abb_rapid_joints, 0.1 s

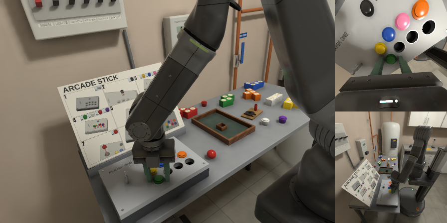R joints -52 41 102 0 37 88, 372 294 871, 0 0 -100, -59 -81 0, 43. Torso joints 468. Base. Camera -24 470 1305, 77 -45 -46, -54 -84 -9
MoveAbsJ [-52.1,40.6,101.8,-0.1,37.4,88.2], vmax, fine, tool0;
g_MoveTo 42.7;
Set_torso [467.9];
Set_base [0.0,0.0,0.0];

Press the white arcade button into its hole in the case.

MoveAbsJ [-51.1,38.0,102.6,-0.1,39.2,87.2], vmax, fine, tool0;
Set_base [0.0,0.1,0.0];
